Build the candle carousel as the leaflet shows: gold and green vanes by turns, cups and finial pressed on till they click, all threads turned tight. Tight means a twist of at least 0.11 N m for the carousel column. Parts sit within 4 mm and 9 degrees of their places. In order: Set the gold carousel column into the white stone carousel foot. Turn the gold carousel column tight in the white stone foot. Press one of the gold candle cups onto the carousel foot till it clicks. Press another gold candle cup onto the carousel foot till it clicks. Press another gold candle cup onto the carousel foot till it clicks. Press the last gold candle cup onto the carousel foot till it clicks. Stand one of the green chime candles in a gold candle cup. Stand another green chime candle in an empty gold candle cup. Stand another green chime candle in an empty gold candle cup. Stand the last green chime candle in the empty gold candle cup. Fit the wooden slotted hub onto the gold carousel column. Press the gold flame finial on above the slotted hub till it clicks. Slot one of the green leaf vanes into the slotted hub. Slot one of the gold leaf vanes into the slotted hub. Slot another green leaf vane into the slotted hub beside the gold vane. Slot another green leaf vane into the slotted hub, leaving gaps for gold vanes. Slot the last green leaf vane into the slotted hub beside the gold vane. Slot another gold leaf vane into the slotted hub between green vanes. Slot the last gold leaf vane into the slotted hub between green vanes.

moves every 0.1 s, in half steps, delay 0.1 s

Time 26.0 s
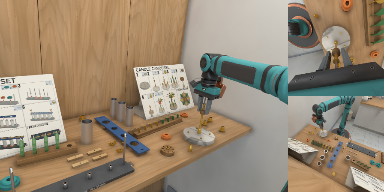C519 R576595491500600500430500571033

R501498497500370500500
R502498499500370500500
R502498498502370502500
R502498498502370502500
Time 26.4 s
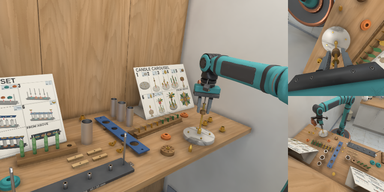C519 R576595491500600500400500501033

R503498496502372500500
R501498498500372500500
R501498498500372500500
R500498500500370500500
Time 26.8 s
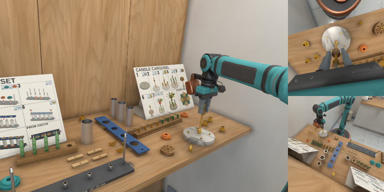C519 R576595491500600501428500430033

R502498499500370500500
R501498497500370500500
R502498498500370500500
R502498498500370500500
